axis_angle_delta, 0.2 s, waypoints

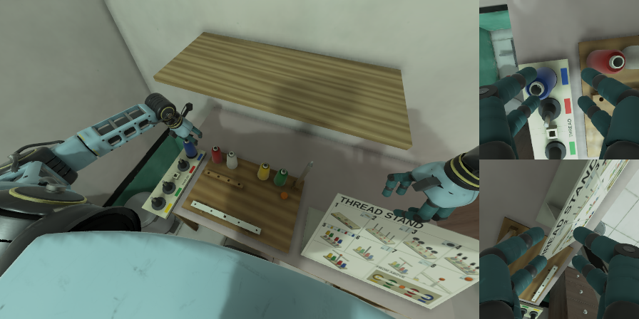R 360 -300 335, 0 0 -100, -91 -41 1, 29, tips 19 -23 131, 19 23 131, -19 23 131, -19 -23 131. L 498 359 165, 31 -6 -95, -19 -98 0, 46, tips 18 31 131, 19 -31 131, -19 -31 131, -19 30 131. Base. Head 18 58. Camera 118 22 731, 50 16 -85, 31 -95 0

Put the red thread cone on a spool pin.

right position: 0.1 -0.1 0.0; rotation: -0.29 -0.78 0.56 0.3; gripper: 3.0; thumb: 0.0 0.0 0.0; index: 0.0 0.0 0.0; middle: 0.0 0.0 0.0; ring: 0.0 0.0 0.0
left position: 1.2 -7.0 0.0; rotation: 0.03 0.12 -0.99 14.7; gripper: 4.6; thumb: 0.0 0.0 0.0; index: 0.0 0.0 -0.1; middle: 0.0 0.0 0.0; ring: 0.0 0.0 0.0
base: 0.0 0.0 0.0
head: -0.2 0.0
